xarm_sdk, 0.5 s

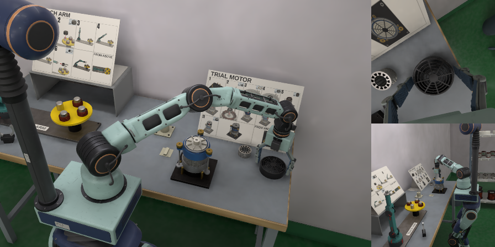R 447 -539 24, 0 -1 -100, -26 -97 1, 118. Base. Camera -639 -455 1057, 75 21 -63, 29 -96 3
arm.set_servo_cartesian([447.4, -538.6, 24.3, 179.3, 0.0, -14.8])
arm.set_gripper_position(729)
base.move(0.0, 0.0, 0.0)

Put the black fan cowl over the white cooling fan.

arm.set_servo_cartesian([447.2, -538.6, 24.2, 179.3, 0.0, -14.8])
arm.set_gripper_position(575)
base.move(-0.2, 0.1, 0.0)
